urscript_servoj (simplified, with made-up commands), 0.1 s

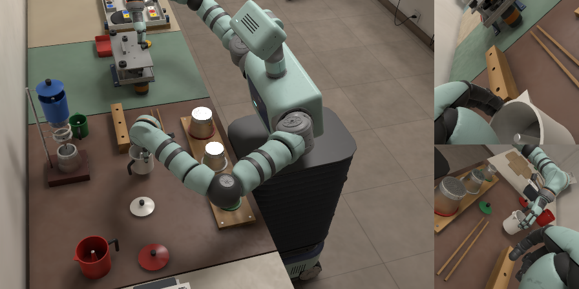R joints 87 95 -45 91 -81 113 89, 468 -335 256, 0 0 -100, 10 100 0, 40, tips 13 4 97, 13 75 97, 6 37 62. L joints 92 54 -61 95 -100 74 141, 552 49 103, 0 1 -100, -22 97 1, 69, tips 13 1 105, 17 -80 105, 3 -80 105. Torso joints 147. Base. Camera 655 1101 1177, -23 -67 -70, -96 28 4
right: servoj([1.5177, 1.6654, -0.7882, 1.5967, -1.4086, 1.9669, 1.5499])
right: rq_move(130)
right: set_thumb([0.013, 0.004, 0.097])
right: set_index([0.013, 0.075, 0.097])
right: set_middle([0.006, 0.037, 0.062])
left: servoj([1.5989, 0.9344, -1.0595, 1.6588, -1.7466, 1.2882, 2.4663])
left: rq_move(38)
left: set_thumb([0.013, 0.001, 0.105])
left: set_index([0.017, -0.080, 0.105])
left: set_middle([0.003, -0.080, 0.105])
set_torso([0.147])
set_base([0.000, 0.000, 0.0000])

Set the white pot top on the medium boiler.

right: servoj([1.5169, 1.6664, -0.7878, 1.5980, -1.4076, 1.9658, 1.5504])
right: rq_move(131)
left: servoj([1.6683, 0.9322, -1.0423, 1.6022, -1.6426, 1.4076, 2.2549])
left: rq_move(85)
left: set_thumb([0.013, -0.026, 0.104])
left: set_index([0.017, -0.063, 0.105])
left: set_middle([0.003, -0.070, 0.105])
